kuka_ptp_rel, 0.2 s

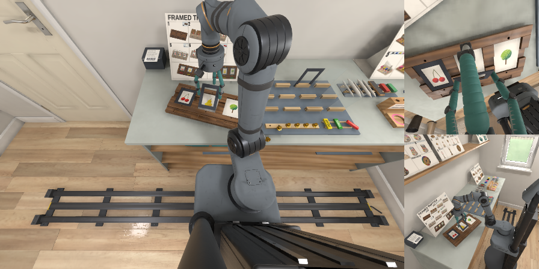R joints -8 -17 11 95 -30 91 -15, 504 141 76, -2 -6 -100, 24 -97 6, 105. Torso joints 549. Base. Camera 4 170 564, 47 1 -89, 3 -100 0

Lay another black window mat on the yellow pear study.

PTP_REL {A1 0.09, A2 -0.07, A3 0.25, A4 0.79, A5 0.53, A6 -1.12, A7 0.21}
GRIP(102.0)
